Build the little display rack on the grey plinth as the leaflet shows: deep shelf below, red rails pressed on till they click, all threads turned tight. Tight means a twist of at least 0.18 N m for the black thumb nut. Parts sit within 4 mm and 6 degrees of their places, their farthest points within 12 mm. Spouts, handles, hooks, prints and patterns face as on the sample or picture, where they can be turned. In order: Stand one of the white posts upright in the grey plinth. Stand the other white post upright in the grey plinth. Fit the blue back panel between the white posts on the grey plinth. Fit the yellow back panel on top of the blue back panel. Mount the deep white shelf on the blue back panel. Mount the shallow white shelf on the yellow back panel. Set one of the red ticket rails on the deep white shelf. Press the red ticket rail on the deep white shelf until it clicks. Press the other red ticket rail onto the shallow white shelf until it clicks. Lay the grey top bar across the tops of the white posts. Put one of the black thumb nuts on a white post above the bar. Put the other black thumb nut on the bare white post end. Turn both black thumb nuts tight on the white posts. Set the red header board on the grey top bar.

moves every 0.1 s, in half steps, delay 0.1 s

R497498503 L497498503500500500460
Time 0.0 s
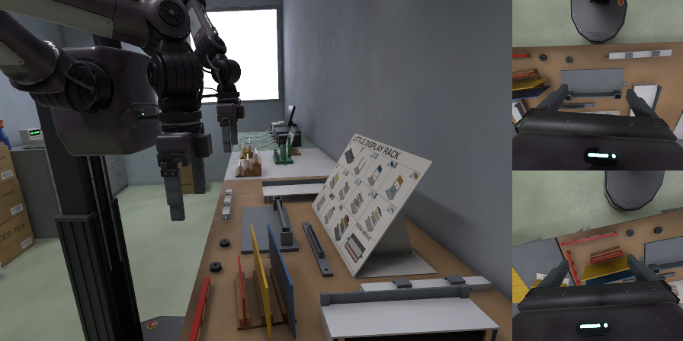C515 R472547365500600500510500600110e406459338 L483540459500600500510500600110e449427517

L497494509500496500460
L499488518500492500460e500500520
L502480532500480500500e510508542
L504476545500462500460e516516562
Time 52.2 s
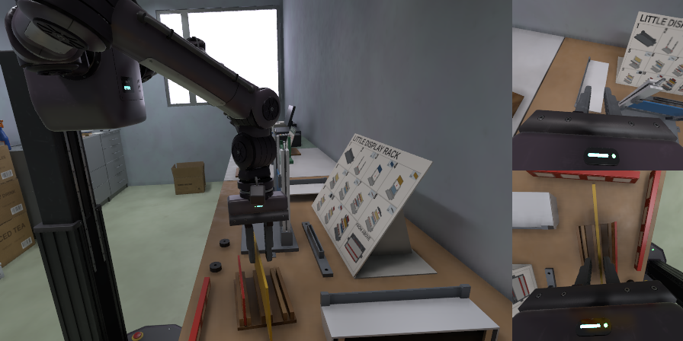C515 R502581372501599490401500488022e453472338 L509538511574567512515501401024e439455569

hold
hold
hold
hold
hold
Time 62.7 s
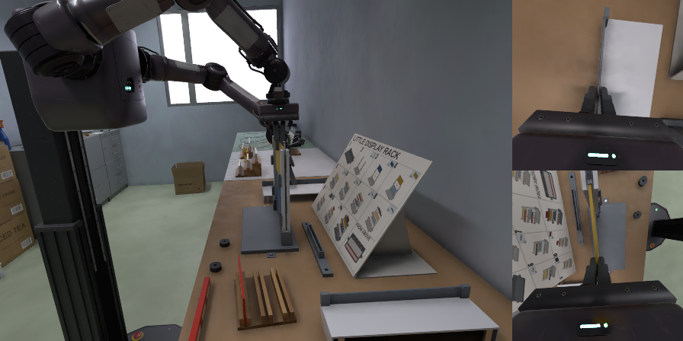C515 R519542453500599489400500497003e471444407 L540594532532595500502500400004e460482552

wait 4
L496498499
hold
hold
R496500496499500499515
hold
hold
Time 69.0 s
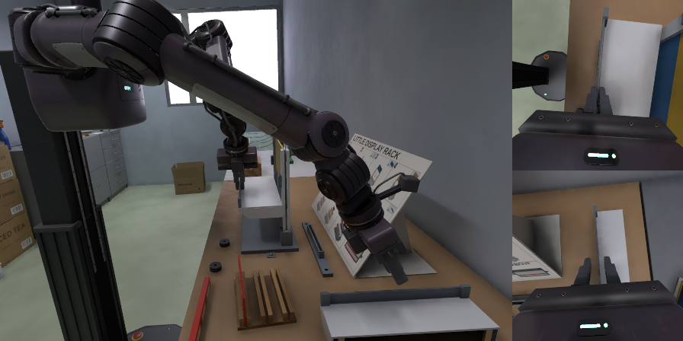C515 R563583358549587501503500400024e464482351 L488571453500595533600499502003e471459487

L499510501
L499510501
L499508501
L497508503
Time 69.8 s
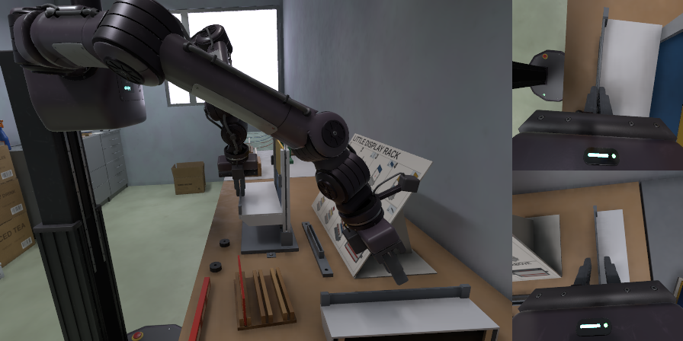C515 R563583358549587501503500400024e464482351 L488576453500595533600499502003e472463486

L497508503e503518503
L499508501e504526504
Le503516503
hold
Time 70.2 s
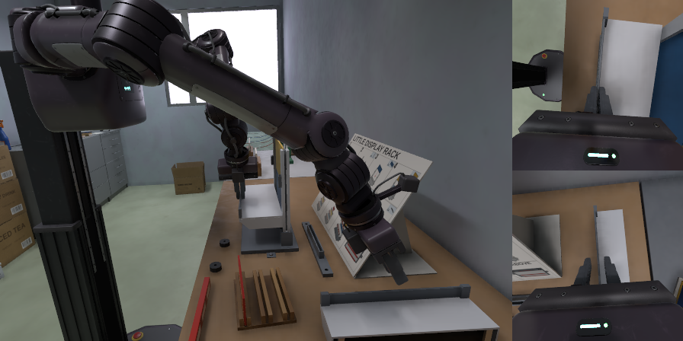C515 R563583358549587501503500400024e464482351 L488578453500595533600499502003e472466487

hold
hold
R496504502
R496512502
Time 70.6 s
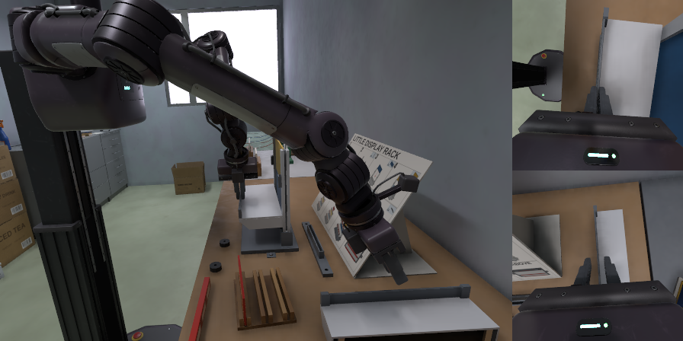C515 R563583358549587501503500400024e464482352 L488578453500595533600499502003e472467487

R496522502
R497530503
R496536502
R497534500
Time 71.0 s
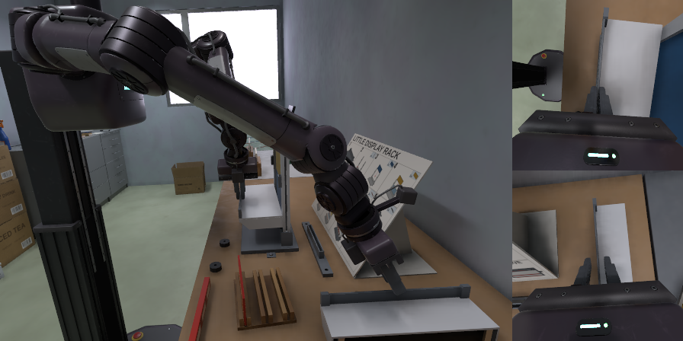C515 R563589358549587501503500400024e465486353 L488578453500595533600499502003e472467487

R496524502
R496514502
hold
hold
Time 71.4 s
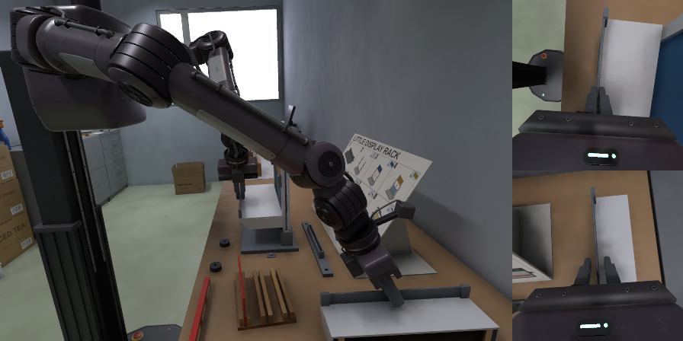C515 R562594358549587501503500400024e465490356 L488578453500595533600499502003e472467487

R497496500500502500476
hold
hold
R497498503
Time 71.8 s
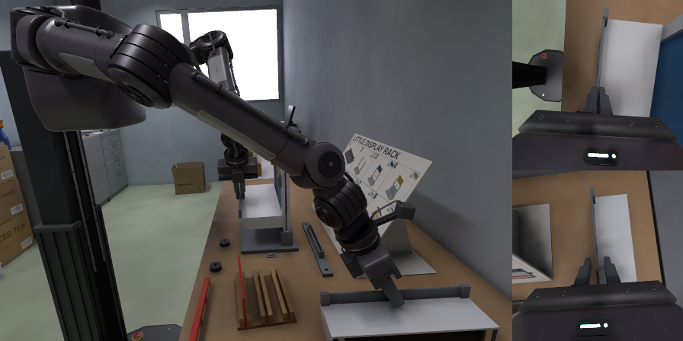C515 R562595358548587501502500400024e465490356 L488578453500595533600499502003e472467487

hold
hold
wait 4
R497496500
hold
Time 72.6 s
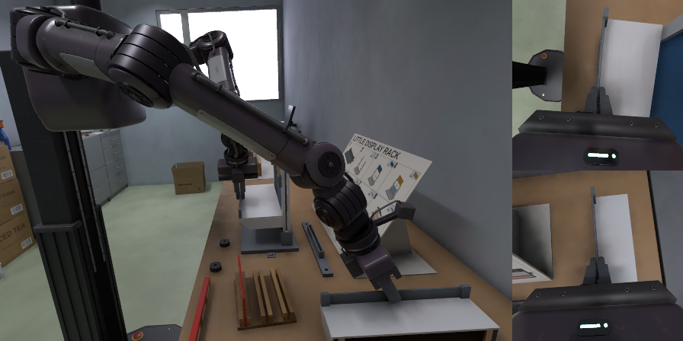C515 R562595358548587501502500400003e465490356 L488578453500595533600499502003e472467487

hold
hold
L499498501
hold
hold
hold
L497500503500500500517
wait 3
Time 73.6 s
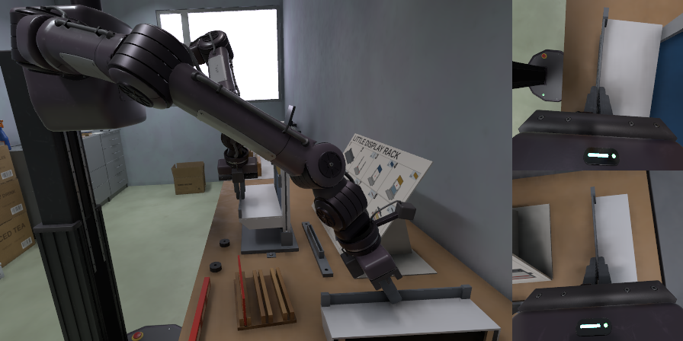C515 R562595358548587501502500400003e465490356 L488578453500595533600499502003e472467487

hold
hold
R496494502 L496494502
R496486502 L499488501
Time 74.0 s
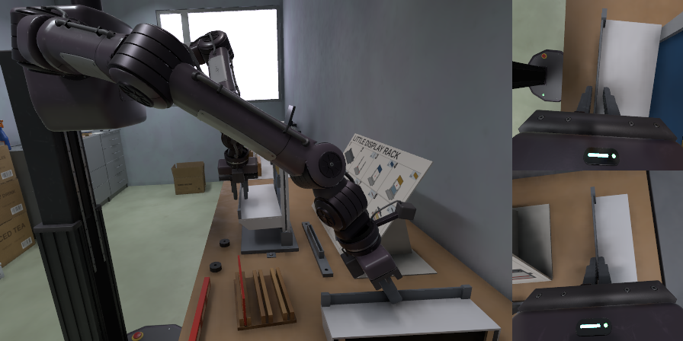C515 R562595358548587501502500400003e465490356 L488578453500595533600499502020e472467487

R496466502 L499472501
R492438503 L496446504499504501500
R483412506 L496426513499512501500
R472396515 L495420526499526499500
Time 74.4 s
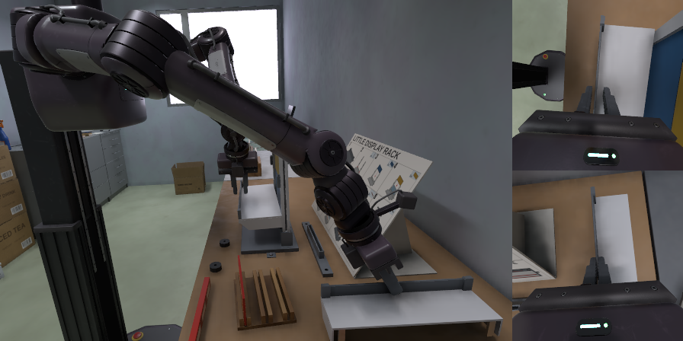C515 R562588358549587501502500400003e464485352 L488572453500595532600500501020e472462489

R461390521 L493428545499538499530
R453394527 L490450571499546501500e490438568
R444398533 L488474591499552501500e487446584
R440402537 L490496604499556501500e484462595
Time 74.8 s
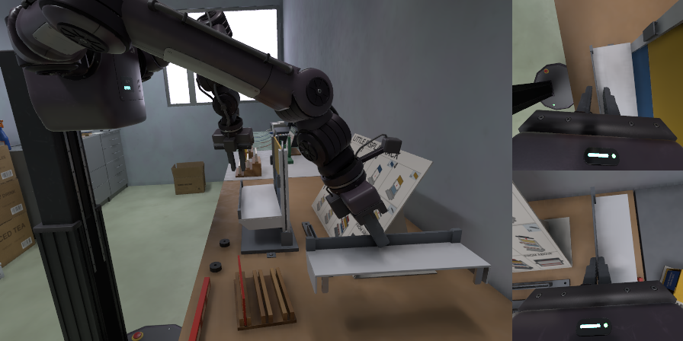C515 R555565362549587501502500400003e455471341 L487557463509595530597499474020e471448502

R439408541499496501500 L486512608497558503500
R436412547499492501500e464466480 L479524604497560503500e482506615
R432414551500482500500 L474536597499560501500e481544628
R429418557499466501500 L470550590499560501500e470570639
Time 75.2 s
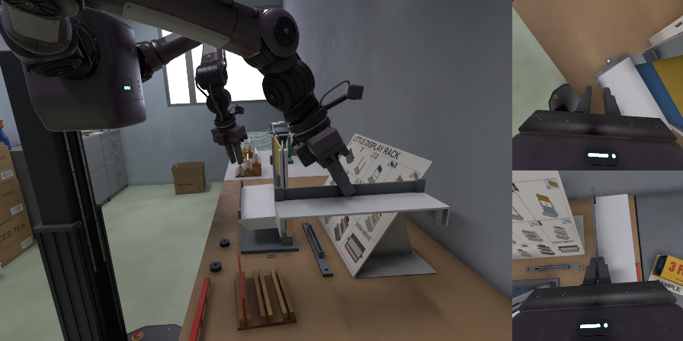C515 R541544371549587502505500400003e445463333 L484559486519596521576500434029e466443526

R429424563500454503500 L465562580499560501500e454584633
R429430565501450501500 L465574566500558503500e441592620
R428436570500450500500 L469582550500556503500e433598602
R427440577499448501500 L478586534500550500500e435590577
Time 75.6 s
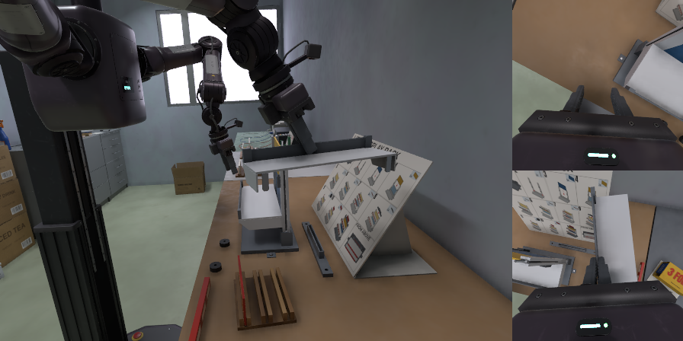C515 R528529382546587515531500405003e435460328 L478570501525596512544500410050e457461555

R424446583499446501500 L485582522500538500500e449578545
R424456588500446500500 L493562510500522500500e469558523
R424466591500448500500 L497536503e485536510
R425480597501448501500 L499514499500502500500e497516503
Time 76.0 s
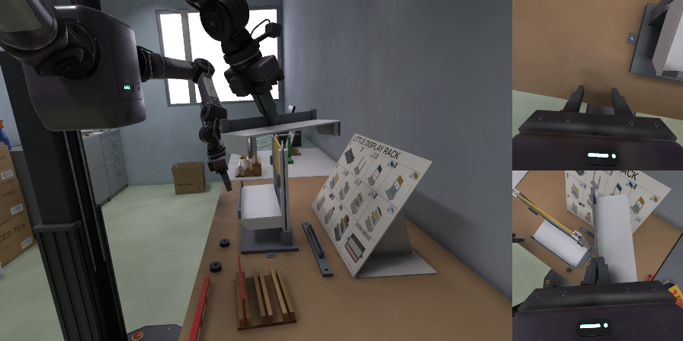C515 R510515402536587532569498428003e432457327 L474590508526597503512500401050e445478567

R429492601501446501500
R432506604500446500500
R439520605500448500500
R449538603500448500500e568482551
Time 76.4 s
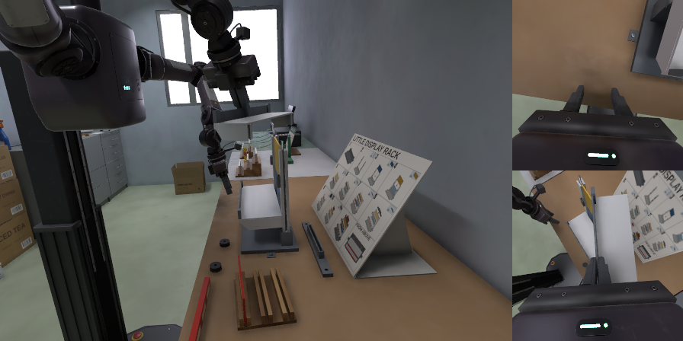C515 R495514423520588544592498461003e438453331 L474592508526597503511500401050e445480567

R459552599500450500500e574488559
R475566590501460501500e577504565
R495576575501474501500e572516566
R514576552501488499500
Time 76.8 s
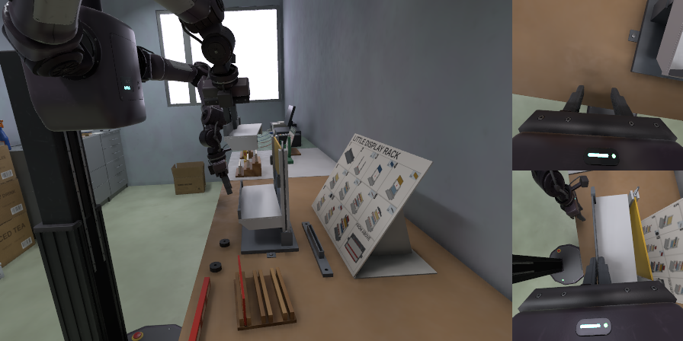C515 R486525445503588548600499496003e454451344 L474592508526597503511500401050e445480567

R528568529501496499500
R529548511
R520526500
R508510497
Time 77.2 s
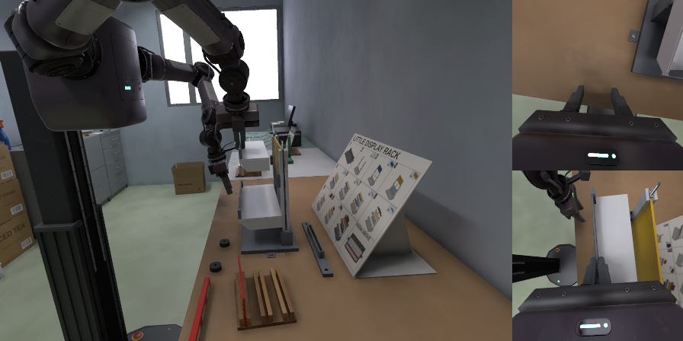C515 R490539453499588548600499503003e463456353 L474592508526597503511500401050e445480567

R501500499
hold
hold
hold
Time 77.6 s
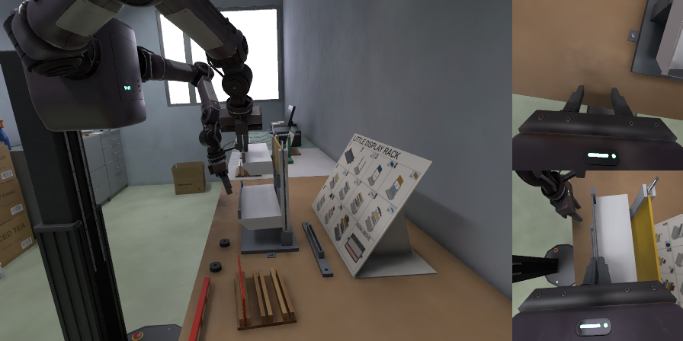C515 R493541453500588548600499502003e464457354 L474592508526597503511500401050e445480567

hold
R498500496 L497498497
L497498494
hold
hold
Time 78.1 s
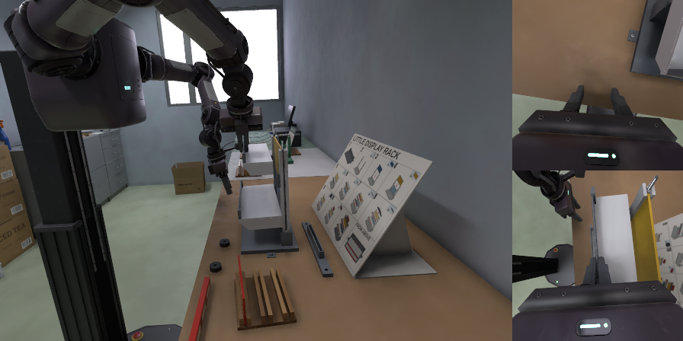C515 R493541453500588548600499502003e464457353 L474592508526597503511500401050e445480567

hold
R501498499
R504498498
R507500498501500499500
R508500500
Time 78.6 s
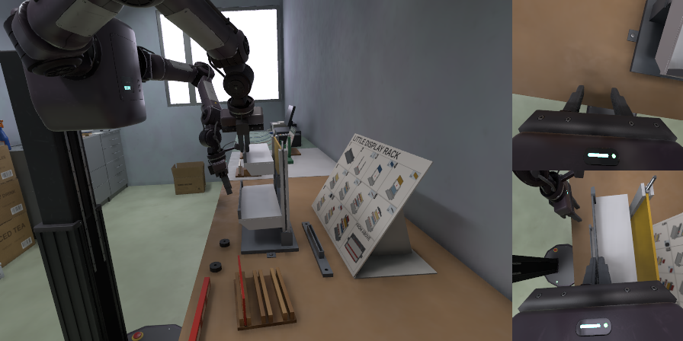C515 R494541453500588548600499502003e464457354 L474592508526597503511500401050e445480567

R508500500
R507502498501502499500
R507504498
R504506498
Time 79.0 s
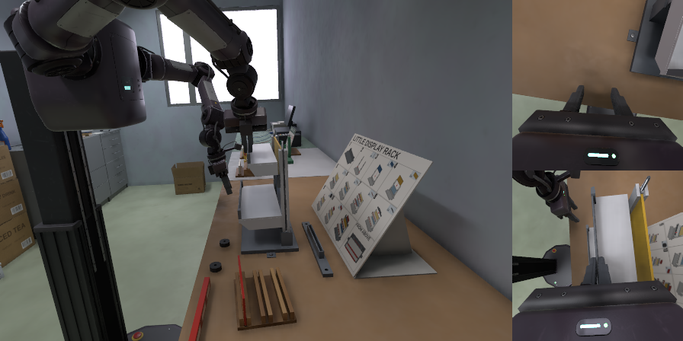C515 R496542453501587549600498502003e464458354 L474592508526597503511500401050e445480567

R501508499
R501508499
R500508500
R499508499
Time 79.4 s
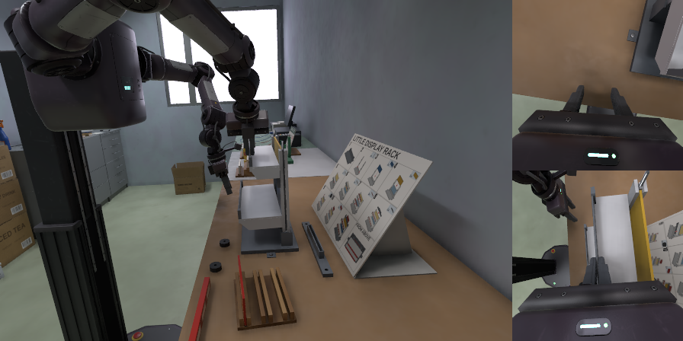C515 R497544453501587549600498502003e465459354 L474592508526597503511500401050e445480567

R497508497
R499510499
R499510499
R499510499
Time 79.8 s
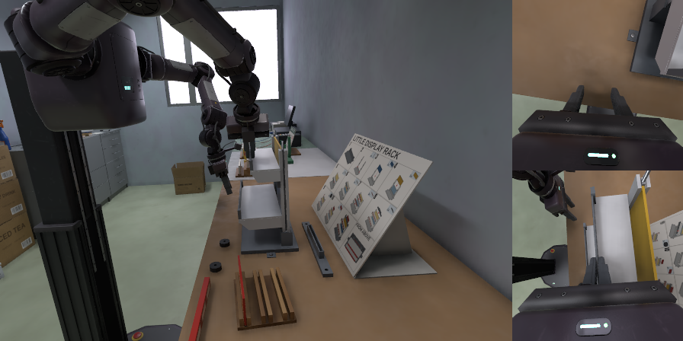C515 R497546453501587549600498502003e465460355 L474592508526597503511500401050e445480567

R499508499
R499508499
R497508497
R497508497
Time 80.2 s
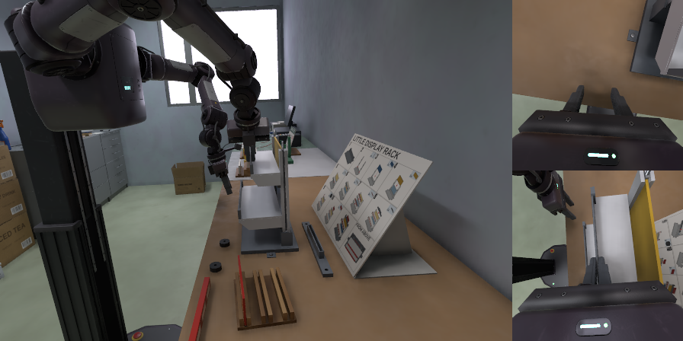C515 R497549453501587549600498502003e466461355 L474592508526597503511500401050e445480567

R499508499
R497508500
R497504500
hold
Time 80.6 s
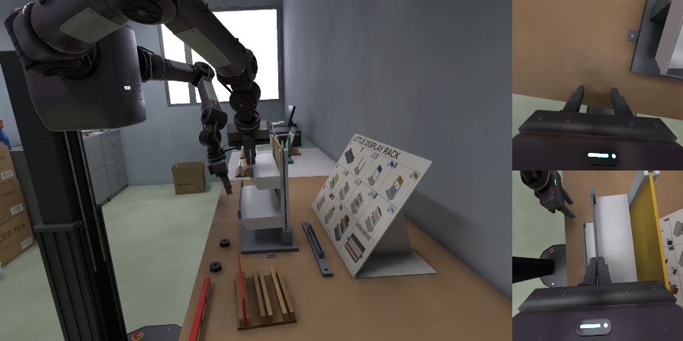C515 R497551453501587549600498502003e466462356 L474592508526597503511500401050e445480567

hold
hold
R499502499500500500517
hold
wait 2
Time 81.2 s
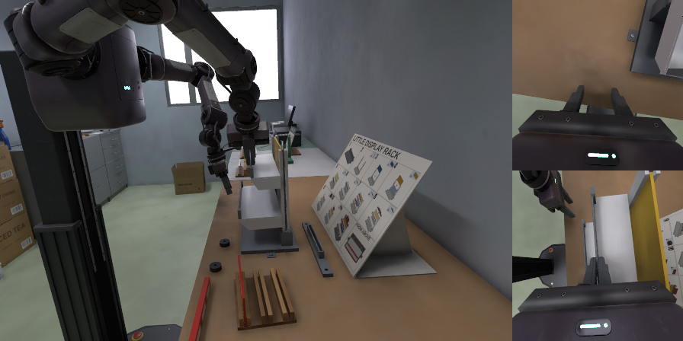C515 R497551453502587549600497502003e466462356 L474592508526597503511500401050e445480567

hold
hold
R499494499
R499484499
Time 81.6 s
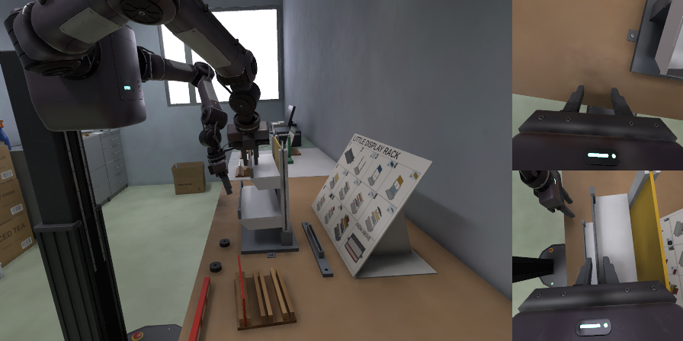C515 R497551453501587549600497502020e466462356 L474592508526597503511500401050e445480567

R496466499
R494444494e488468492
R497428480501506501500 L497498500
R500424462504514501500
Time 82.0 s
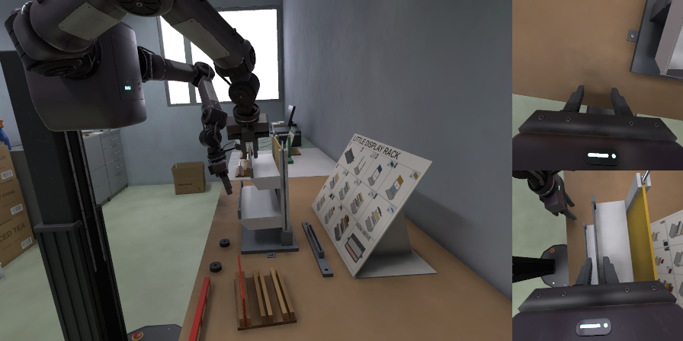C515 R497546453501587549600498502020e465458354 L474592508526597503511500401050e445480567

R507440438507522501500
R516464413510534498500
R520492395513542498510
R518514385514546497500
